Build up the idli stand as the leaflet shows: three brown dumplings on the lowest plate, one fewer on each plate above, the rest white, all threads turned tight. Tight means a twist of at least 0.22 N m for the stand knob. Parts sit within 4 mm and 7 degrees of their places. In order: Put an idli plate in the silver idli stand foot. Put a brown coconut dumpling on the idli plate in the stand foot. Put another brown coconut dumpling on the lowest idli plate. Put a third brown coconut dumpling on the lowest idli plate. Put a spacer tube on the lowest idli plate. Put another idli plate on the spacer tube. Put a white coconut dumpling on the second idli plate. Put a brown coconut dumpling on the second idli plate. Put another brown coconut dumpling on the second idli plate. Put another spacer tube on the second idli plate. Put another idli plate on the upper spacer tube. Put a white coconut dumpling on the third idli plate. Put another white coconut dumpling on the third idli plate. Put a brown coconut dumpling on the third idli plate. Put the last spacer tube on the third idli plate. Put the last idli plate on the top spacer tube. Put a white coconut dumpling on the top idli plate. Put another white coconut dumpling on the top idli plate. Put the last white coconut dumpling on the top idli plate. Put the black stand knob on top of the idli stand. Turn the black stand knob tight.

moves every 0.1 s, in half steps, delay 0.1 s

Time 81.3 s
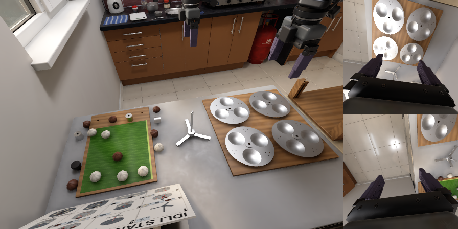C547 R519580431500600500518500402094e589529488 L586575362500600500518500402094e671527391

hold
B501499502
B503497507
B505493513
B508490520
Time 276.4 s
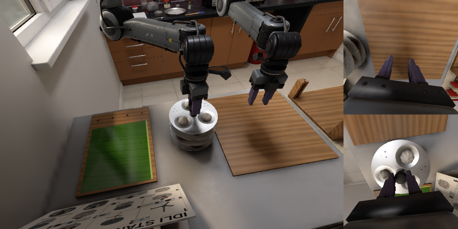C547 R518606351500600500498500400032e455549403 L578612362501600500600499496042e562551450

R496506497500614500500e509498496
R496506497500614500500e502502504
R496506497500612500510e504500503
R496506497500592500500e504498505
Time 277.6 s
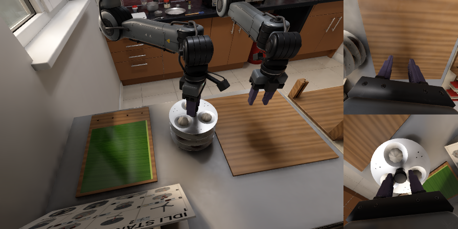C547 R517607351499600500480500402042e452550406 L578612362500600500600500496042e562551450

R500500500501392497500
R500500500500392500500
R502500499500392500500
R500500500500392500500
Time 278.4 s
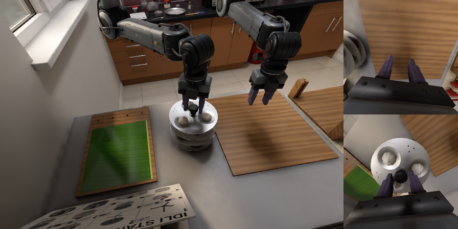C547 R517607351500600500600500490042e450551411 L578612362500600500600500496042e562551450

R500500500500392500500
R500500500500392500500
R500500500500392500500
R500500500500392500500
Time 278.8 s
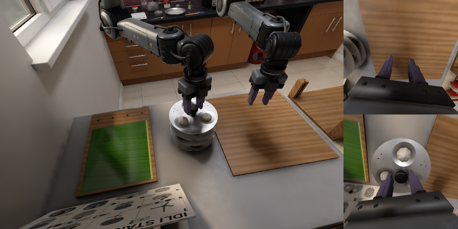C547 R517606351500600500574500568042e451551412 L578612362500600500600500496042e562551450

R500502500500392500500
R500500500500392500500
R500500500500392500500
R500500500500392500500
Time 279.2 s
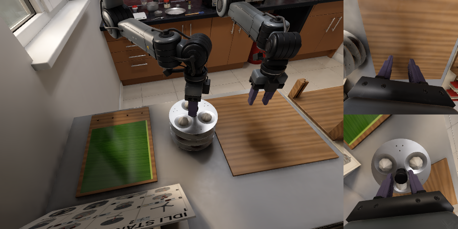C547 R517607351500600500499500600042e454550411 L578612362501600500600500496042e562551450

R500500500500392500500
R500500500500392500500
R500500500501392502500
R500500500501392502500
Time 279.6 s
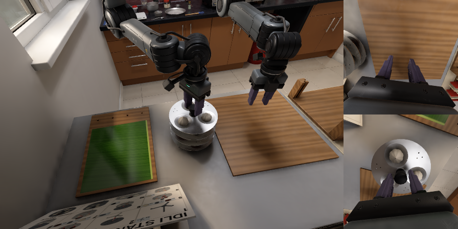C547 R517607351500600500425500566042e457550409 L578612362500600500600500496042e562551450

R502500499500392500500
R500500500502392499500e511496495
R500500500502392499500e502500504
R500500500500392500500e499500503
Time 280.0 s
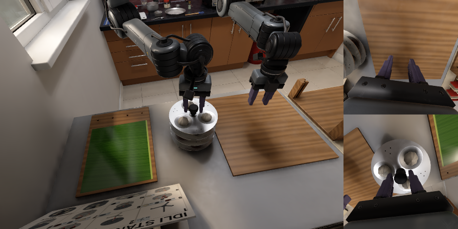C547 R517607351500600500401500489042e460549408 L578612362501600500600500496042e562551450

R500500500498392501500e500500500
R500500500500392500500e498500501
R498500501500396500476
R498500501500414500500e503500496
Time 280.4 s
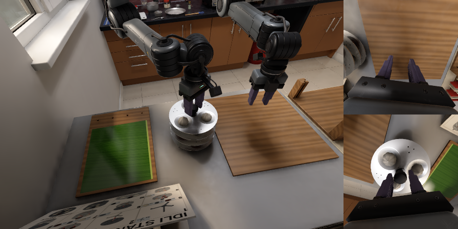C547 R517607351500600500441500420042e460549407 L578612362500600500600500496042e562551450

R501500497500438500500
R500500500500468500500
hold
hold
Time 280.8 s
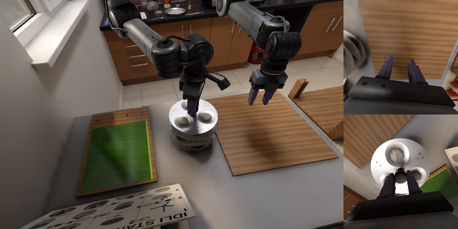C547 R517607351500600500466500406032e461549407 L578612362500600500600500496042e562551450

R500500500500500500500
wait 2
R499500498500524500500
R499500498500550500500
R499500498500578500500
R499500498500598500500
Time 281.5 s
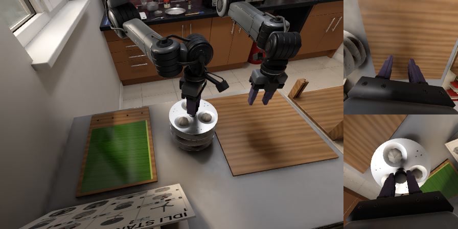C547 R517607351500600500443500418032e459549408 L578612362500600500600500496042e562551450

R500500500500606500500
R499500498500608500500
R499500498500608500500
R499500498500608500500
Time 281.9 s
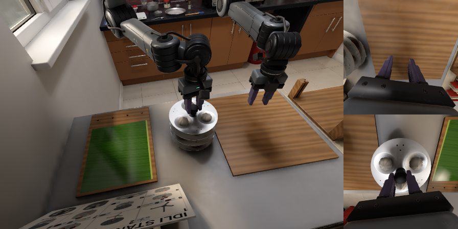C547 R517607351500600500401500485032e455550411 L578612362500600500600500496042e562551450

R497500499500610500500
R497500499500610500500
R498500501500608500500
R498500501500608500500
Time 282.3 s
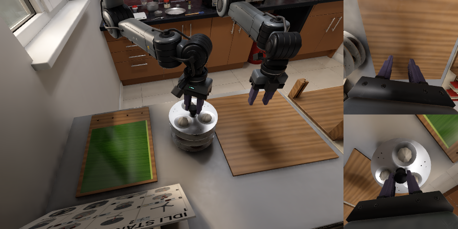C547 R517607351500600500423500564032e452551412 L578612362500600500600500496042e562551450

R498500501501608502500
R498500501501608502500
R498500501500608500500
R499500503500608500500
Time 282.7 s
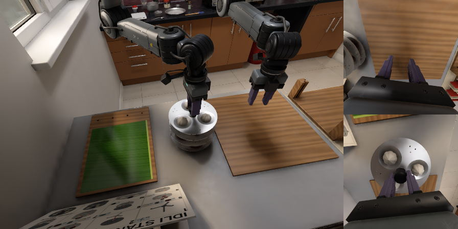C547 R517607351500600500497500600032e450551412 L578612362500600500600500496042e562551450

R499500503500608500500
R501500502500608500500
R503500501500608500500
R503500501500608500500e509498482
